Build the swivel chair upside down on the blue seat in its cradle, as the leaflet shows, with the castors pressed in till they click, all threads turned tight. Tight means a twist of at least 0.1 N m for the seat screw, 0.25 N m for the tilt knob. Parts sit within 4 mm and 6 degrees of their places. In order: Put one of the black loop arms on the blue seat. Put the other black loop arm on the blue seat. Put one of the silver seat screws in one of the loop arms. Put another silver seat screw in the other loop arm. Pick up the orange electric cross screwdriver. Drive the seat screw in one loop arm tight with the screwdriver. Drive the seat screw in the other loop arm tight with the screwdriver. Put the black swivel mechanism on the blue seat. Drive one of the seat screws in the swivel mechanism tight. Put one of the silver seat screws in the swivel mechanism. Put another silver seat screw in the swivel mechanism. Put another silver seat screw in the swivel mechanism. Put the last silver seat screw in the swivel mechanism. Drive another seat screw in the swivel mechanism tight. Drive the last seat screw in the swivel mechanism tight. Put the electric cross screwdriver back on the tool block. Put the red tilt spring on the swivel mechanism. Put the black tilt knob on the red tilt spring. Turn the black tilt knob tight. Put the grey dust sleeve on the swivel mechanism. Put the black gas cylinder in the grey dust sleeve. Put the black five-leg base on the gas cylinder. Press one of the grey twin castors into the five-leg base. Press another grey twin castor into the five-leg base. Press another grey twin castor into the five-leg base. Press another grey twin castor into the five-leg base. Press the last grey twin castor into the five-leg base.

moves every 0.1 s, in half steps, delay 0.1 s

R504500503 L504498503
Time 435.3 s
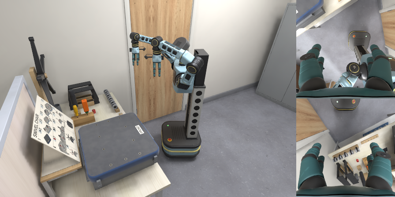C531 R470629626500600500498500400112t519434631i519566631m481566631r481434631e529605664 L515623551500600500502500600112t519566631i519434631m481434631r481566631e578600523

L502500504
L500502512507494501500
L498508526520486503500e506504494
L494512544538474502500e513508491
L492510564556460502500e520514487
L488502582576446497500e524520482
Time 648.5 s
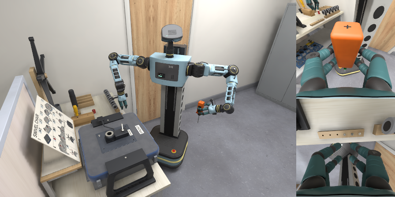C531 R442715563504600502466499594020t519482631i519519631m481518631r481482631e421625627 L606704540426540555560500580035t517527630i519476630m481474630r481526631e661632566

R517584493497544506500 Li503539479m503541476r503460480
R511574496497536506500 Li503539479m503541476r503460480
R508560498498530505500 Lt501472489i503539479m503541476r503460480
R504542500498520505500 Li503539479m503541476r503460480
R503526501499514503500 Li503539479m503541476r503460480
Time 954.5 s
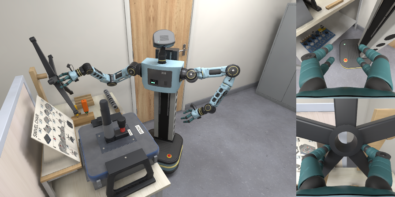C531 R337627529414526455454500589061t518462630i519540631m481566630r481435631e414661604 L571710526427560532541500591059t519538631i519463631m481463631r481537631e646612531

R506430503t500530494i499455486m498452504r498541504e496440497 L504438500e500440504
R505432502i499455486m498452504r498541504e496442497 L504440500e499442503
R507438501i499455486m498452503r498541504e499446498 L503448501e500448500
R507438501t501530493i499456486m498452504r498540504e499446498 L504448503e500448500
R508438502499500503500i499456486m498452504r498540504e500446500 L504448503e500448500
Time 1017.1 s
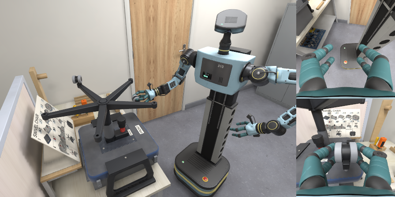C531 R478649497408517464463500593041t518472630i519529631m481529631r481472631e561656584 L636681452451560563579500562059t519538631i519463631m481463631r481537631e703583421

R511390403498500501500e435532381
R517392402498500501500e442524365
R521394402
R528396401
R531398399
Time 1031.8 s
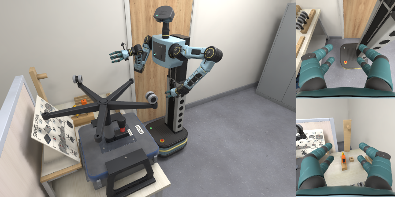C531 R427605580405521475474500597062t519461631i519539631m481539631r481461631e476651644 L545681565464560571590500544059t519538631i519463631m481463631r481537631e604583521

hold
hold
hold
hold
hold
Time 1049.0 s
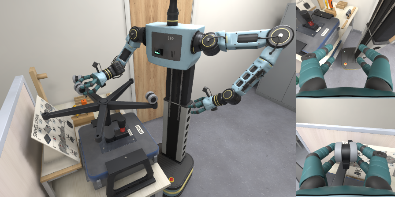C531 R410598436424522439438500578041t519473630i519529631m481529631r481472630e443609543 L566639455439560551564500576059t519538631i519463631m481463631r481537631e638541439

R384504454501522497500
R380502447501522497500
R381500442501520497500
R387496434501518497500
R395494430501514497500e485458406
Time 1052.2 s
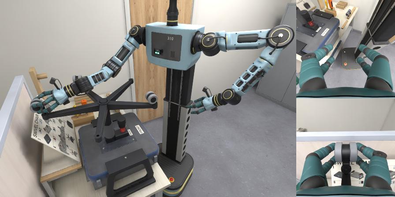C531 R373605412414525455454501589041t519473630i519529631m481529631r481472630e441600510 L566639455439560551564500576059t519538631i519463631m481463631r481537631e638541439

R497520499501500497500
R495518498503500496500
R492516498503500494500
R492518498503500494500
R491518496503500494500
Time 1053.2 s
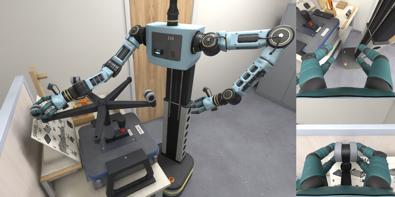C531 R371612410415530456454500589041t519472630i519529631m481529631r481472630e442598507 L566639456439560551564500576059t519538631i519463631m481463631r481537631e638541439

hold
R500514504
R500518504
R500522504
R500524504
Rt499527489i500458480m500458480r500540480
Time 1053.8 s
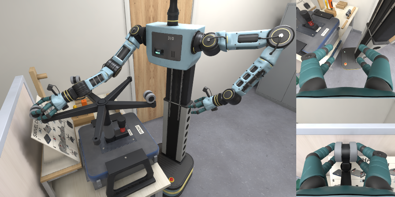C531 R371612410415530456454500589041t519472630i519529631m481529631r481472630e442597506 L566639456439560551564500576059t519538631i519463631m481463631r481537631e638541439

hold
hold
R503520505
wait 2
R503512505
R503504505499500498500
R504496507
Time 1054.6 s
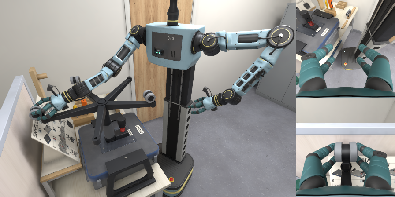C531 R371613410415531457454500589041t518472630i519529631m481529631r481472630e442597506 L566639456439560551564500576059t519538631i519463631m481463631r481537631e638541439

R507488508498500501500
R510482510496500505500
R513478511495500507500
R514476513493500508500
R513476511495500507500
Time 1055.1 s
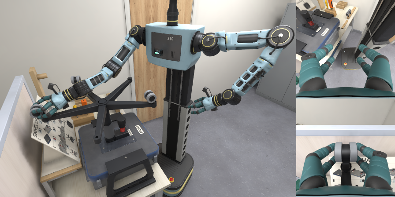C531 R372609411415527456454500589041t518472630i519529631m481529631r481472630e442599508 L566639455439560551564500576059t519538631i519463631m481463631r481537631e638541439

R510480510497500506500
R509484509498500505500
R508482507498500505500
R506484506497500504500
R505486504497500504500
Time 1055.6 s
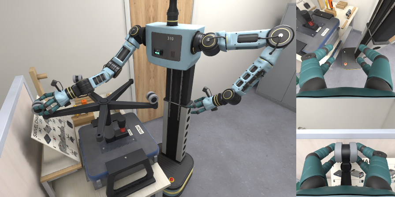C531 R374606412414524455454500589041t518472630i519529631m481529631r481472630e442601510 L566639455439560551564500576059t519538631i519463631m481463631r481537631e638541439

hold
R500494504
hold
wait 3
R496506502501500497500t500514496i500477493m500477493r500522493
R493514499503500494500t501500500i500501500m500501500r500501500
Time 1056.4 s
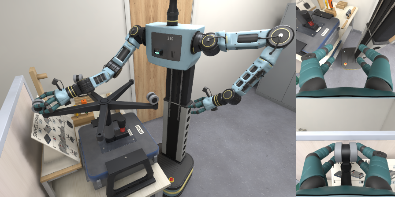C531 R375605412413523455454500589041t518472630i519529631m481529631r481472630e442601511 L566639455439560551564500576059t519538631i519463631m481463631r481537631e638541439

R490516499t500498500i500502500m500502500r500498500
R493514499t500496500i500504500m500504500r500496500
R496508500t500491500i500508500m500508500r500490500
Rt500490501i500508500m500508500r500490500
Rt500494501i500505500m500505500r500493500
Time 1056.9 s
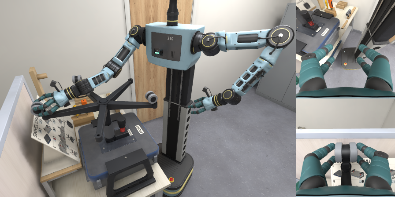C531 R373608411414525456454500589054t518465630i519536631m481536631r481466631e442600509 L566639455439560551564500576059t519538631i519463631m481463631r481537631e638541439

hold
hold
hold
R516490512
R531482519
R545474528
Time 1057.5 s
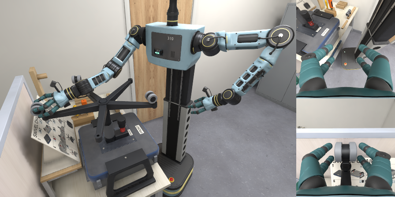C531 R375607412414526455454500589061t518461631i519539631m481539631r481461631e443601511 L566639455439560551564500576059t519538631i519463631m481463631r481537631e638541439

R551468531
R559464536
R568462540500498500500
R581456549500494500500e503522546
R592450559500492500500e502522554
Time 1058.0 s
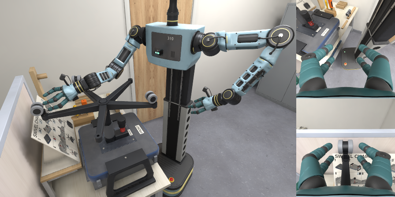C531 R388600419415526454453500588061t518461631i519539631m481539631r481461631e444606518 L566639455439560551564500576059t519538631i519463631m481463631r481537631e638541439

R599450569500490500500e502522558
R599454573500490500500e507522558
R589462570500490500500
R574470564500490500500
R556478552
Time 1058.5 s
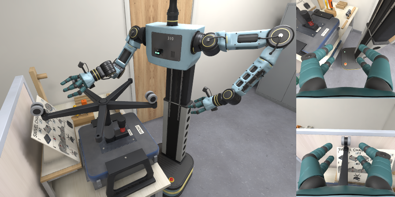C531 R407591432419526448446500584061t518461631i519539631m481539631r481461631e445610530 L566639456439560551564500576059t519538631i519463631m481463631r481537631e638541439

R540486540500494500500
R522492524
hold
hold
hold
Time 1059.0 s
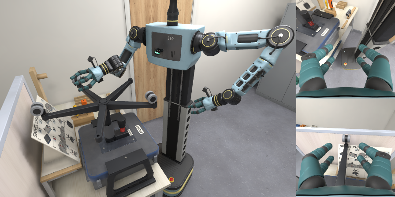C531 R412589437420526445444500583061t518461631i519539631m481539631r481461631e446611534 L566639455439560551564500576059t519538631i519463631m481463631r481537631e638541439

hold
B496495497
B488488491
B478479484
B470471477
B464464472
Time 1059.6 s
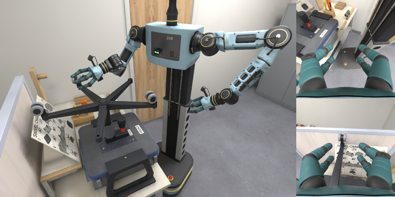C531 R409589449418526448447500585061t518461631i519539631m481539631r481461631e445611550 L563639462440560554567500574059t519538631i519463631m481463631r481537631e633541446

B459459469
B455456466
B453455465
B453455465
B456457466
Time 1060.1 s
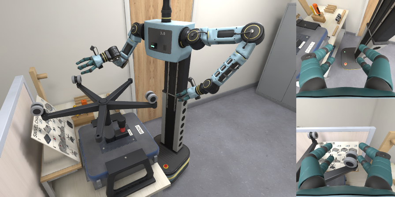C531 R397589499413526459457500590061t518461631i519539631m481539631r481461631e446611594 L552639494448560560576500566059t519538631i519463631m481463631r481537631e620541468

B460461469
B465466474
B472473479
B481481485
B490490492
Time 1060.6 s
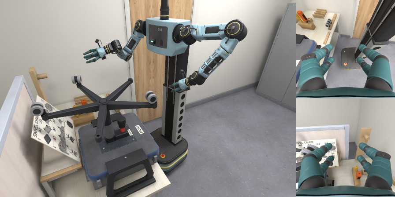C531 R393589541409526467466501594061t518461631i519539631m481539631r481461631e450611626 L546639520454561565582501558059t519538631i519463631m481463631r481537631e612541485

hold
hold
hold
hold
hold
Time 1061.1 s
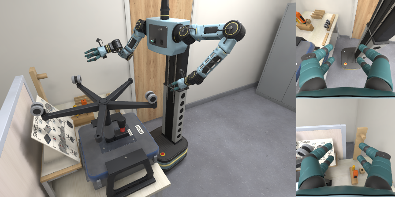C531 R393589542409526468467500594061t518461631i519539631m481539631r481461631e450611627 L546639520454560566582500557059t519538631i519463631m481463631r481537631e612541485

hold
hold
L500500500
hold
hold
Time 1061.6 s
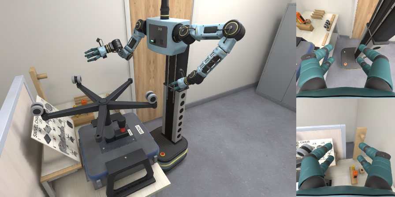C531 R393589543409526468467500594061t518461631i519539631m481539631r481461631e450611627 L546639520454560566582500557059t519538631i519463631m481463631r481537631e612541486

hold
hold
hold
R500504504 L499504503
R501516502e500516500 L501516502e500516500
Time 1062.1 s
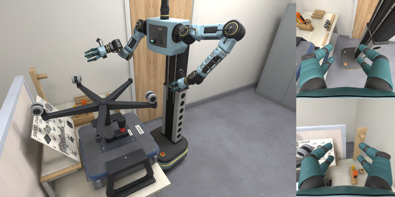C531 R393589543409526468467500594061t518461631i519539631m481539631r481461631e450611628 L546639521454560565582500557059t519538631i519463631m481463631r481537631e612541485

R501534502e500534500 L501534502e500534500
R501552502e500550500 L501552502e499552498
R500564504e504558503 L501564502e497564495
R500564504e504558503 L499564503e498564496
R500560504e501556502 L499560503e499560498
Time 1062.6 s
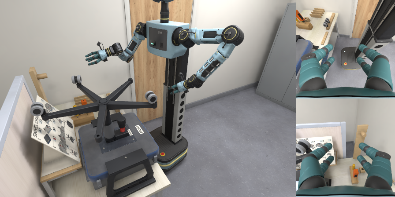C531 R393600543409526468467500594061t518461631i519539631m481539631r481461631e451620628 L546649520454560566582500557059t519538631i519463631m481463631r481537631e611551485

R501554502e500556500 L500556504e500556500
R501550502e498554496 L502550504e501552502
R501538502e496550493 L502538504e504540507
Re495532496
hold
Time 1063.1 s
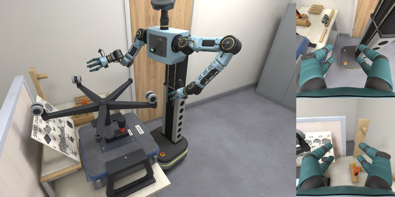C531 R393609543409526468467500594061t518461631i519539631m481539631r481461631e450631627 L546659520454560565582500557059t519538631i519463631m481463631r481537631e612561485

hold
hold
R503518514500498500500
R507536526501496497500
R512562543501492497500
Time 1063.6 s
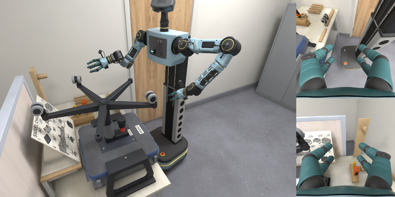C531 R393611544409526467466500594061t518461631i519539631m481539631r481461631e451631630 L546659520454560566582500557059t519538631i519463631m481463631r481537631e612561486

R517584557501490497500
R523602567501488497500
R524612573503488496500
R527618574502486495500
R527620574502486495500
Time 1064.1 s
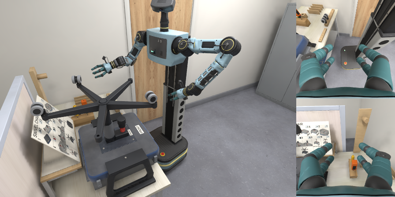C531 R397629555412528461460500592061t518461631i519539631m481539631r481461631e459629652 L546659521454560565582500557059t519538631i519463631m481463631r481537631e612561486

R529622573502488495500
R529622573503488496500
R529624573504488495500
R530624572504490495500e535470551
R532624571503490496500
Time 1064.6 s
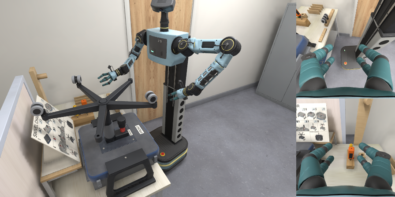C531 R403654570417531454451500587061t518461631i519539631m481539631r481461631e468621669 L546659521454560565582500557059t519538631i519463631m481463631r481537631e612561486

R534622570503492496500
R537624568503492496500
R541624566503494496500
R544624563
R545624562e526518488
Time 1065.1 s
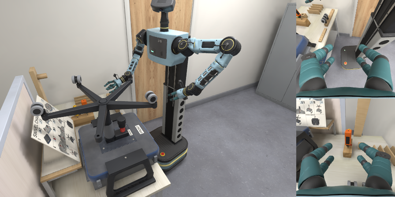C531 R410680583420533450447500585061t518461631i519539631m481539631r481461631e476621672 L546659521454560565582500557059t519538631i519463631m481463631r481537631e612561486

R548624558
R549624555
R551624552502504499500
R554620548502506499500
R552610540500510500500
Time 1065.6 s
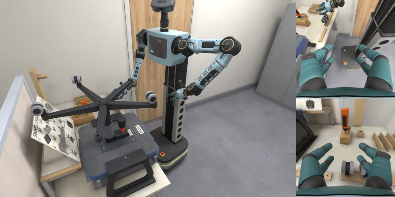C531 R420705595420533450447500585061t518461631i519539631m481539631r481461631e480628665 L546659521454560565582500557059t519538631i519463631m481463631r481537631e612561486

R544596531500510500500
R531572519500512500500
R518550508500512500500
R509528504
hold
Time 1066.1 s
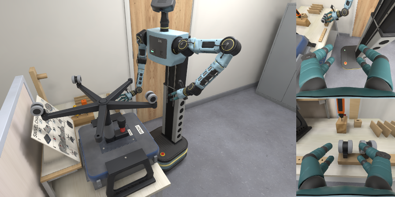C531 R427722600416532456454500589061t518461631i519539631m481539631r481461631e484635654 L546659521454560565582500557059t519538631i519463631m481463631r481537631e612561486

hold
hold
hold
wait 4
R497500499
hold
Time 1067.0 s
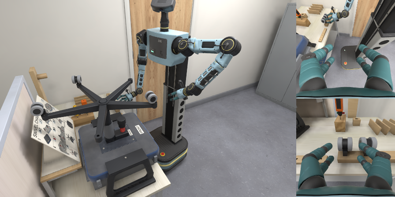C531 R427723600416532457455500589061t518461631i519539631m481539631r481461631e484635654 L546659521454560565582500557059t519538631i519463631m481463631r481537631e612561486

hold
hold
hold
R490508494500502500500
R482516487
R474520482498504501500
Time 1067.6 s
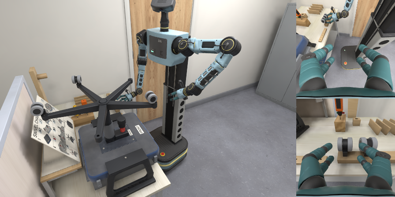C531 R425724599415532458455500589061t518461631i519539631m481539631r481461631e483636652 L546659521454560565582500557059t519538631i519463631m481463631r481537631e612561486

R472522481
R468518483
R468516483
R467512486
R470510487
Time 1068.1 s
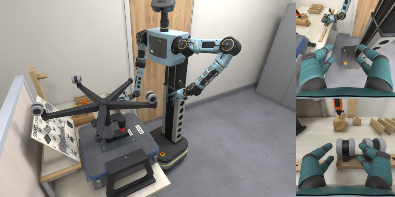C531 R419727595415531458456500590061t518461631i519539631m481539631r481461631e480639643 L546659521454560565582500557059t519538631i519463631m481463631r481537631e612561486

R475508488
R479506491
R485504494
hold
hold
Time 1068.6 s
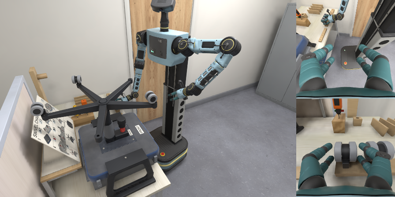C531 R415729594415532459456500590061t518461631i519539631m481539631r481461631e478640639 L546659521454560565582500557059t519538631i519463631m481463631r481537631e612561486

hold
hold
Rt500512500i500488500m500488500r500512500
hold
Rt500511500i500488500m500488500r500512500
Rt500503499i500494499m500494499r500506499
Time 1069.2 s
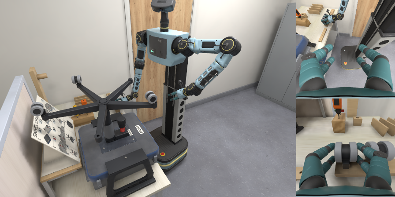C531 R415729593415532459456500590044t518470631i519531631m481531631r481470631e478640639 L546659521454560565582500557059t519538631i519463631m481463631r481537631e612561486

Rt500514496i500478494m500478494r500521495
Rt500525491i500463485m500463485r500536486
Rt500529488i500457479m500457479r500542480
Rt500528489
hold
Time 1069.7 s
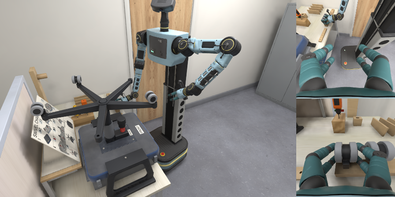C531 R415729593415532459456500590041t518473630i519529631m481529631r481472631e478640639 L546659521454560565582500557059t519538631i519463631m481463631r481537631e612561486

hold
R500492500
R500482500
R501476502
R499472503
R501470502
